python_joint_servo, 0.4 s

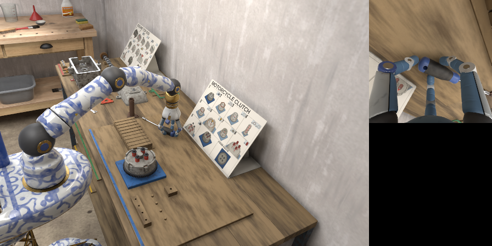R joints -11 61 -5 57 5 62 -98, 669 96 36, 1 -1 -100, -26 97 -1, 48, tips 0 -36 147, 26 15 147, -26 16 148. Torso joints 535. Base. Camera -36 -923 919, 51 66 -56, 82 -57 7
arm.servo_j([-0.200, 1.067, -0.088, 0.992, 0.079, 1.079, -1.715])
arm.gripper.move(0.048)
arm.move_thumb(0.000, -0.036, 0.147)
arm.move_index(0.026, 0.015, 0.147)
arm.move_middle(-0.026, 0.016, 0.148)
torso.move(0.535)
base.move(0.000, 0.000, 0.000)

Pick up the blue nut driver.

arm.gripper.move(0.027)
arm.move_thumb(0.000, -0.035, 0.146)
arm.move_index(0.016, 0.010, 0.147)
arm.move_middle(-0.017, 0.010, 0.147)
